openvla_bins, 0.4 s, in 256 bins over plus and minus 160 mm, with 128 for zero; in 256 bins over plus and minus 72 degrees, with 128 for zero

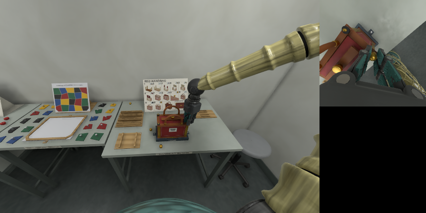R 183 88 671, 0 80 60, 51 52 -69, 17. Base. Camera 649, 0 -80 -59

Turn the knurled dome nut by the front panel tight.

128 128 128 128 195 178 1 128 128 128
